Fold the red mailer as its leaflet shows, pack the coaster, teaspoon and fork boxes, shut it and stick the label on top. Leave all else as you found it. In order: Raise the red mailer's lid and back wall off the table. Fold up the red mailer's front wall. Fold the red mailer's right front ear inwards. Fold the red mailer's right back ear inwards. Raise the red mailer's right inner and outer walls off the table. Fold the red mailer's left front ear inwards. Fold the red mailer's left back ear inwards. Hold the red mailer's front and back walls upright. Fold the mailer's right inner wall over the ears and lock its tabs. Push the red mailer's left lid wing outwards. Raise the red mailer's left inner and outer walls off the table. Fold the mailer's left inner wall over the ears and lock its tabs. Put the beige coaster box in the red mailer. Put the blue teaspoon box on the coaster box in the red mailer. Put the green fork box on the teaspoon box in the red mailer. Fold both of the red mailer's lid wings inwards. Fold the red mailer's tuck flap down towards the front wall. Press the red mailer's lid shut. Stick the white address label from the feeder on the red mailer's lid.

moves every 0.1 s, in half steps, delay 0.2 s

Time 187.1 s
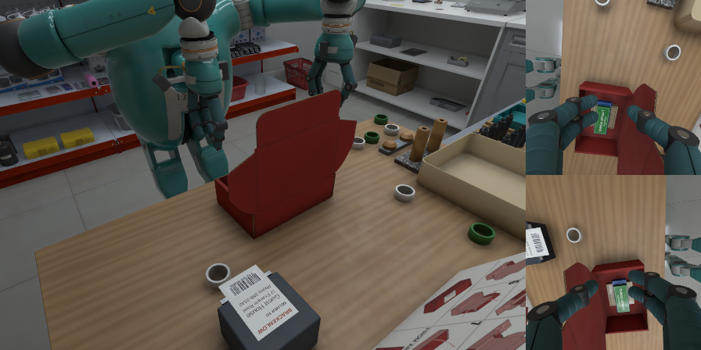C535 R476573387501600498446502584036t500473645i512526646m488526646e403532392 L541572432501600498567498426037t500526645i512472646m488473646e555531504

R517484468t500502500i500498500m500499500 L525484476t500493499i500507499m500507499
R504496491498500499500t500505499i500495499m500496499 Lt500504502i500500501m500500501
R500498500t500495502i500503501m500503501 Lt500503501
Rm500503501 Lm500498501
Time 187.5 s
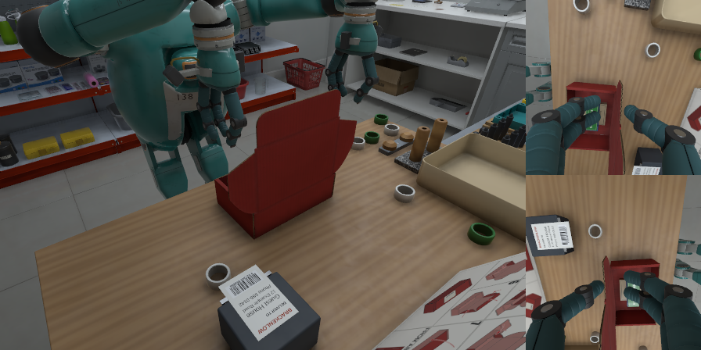C535 R483567377501600499442502581023t500480643i512521645m488520645e413529395 L549566424501600498564498423029t500522645i512476646m488477646e550528497

R503504499t500497501i500502501m500502501 L501504498t500501500i500501500m500499500
R511522494t500499501 L503522488i500501500m500501500
R519540486502500501500t500502500i500498500m500498500 L505540478502502501500t500497500i500503500m500503500
R518550488t500504499i500497499m500497499 L504550480t500496499i500503499m500504499
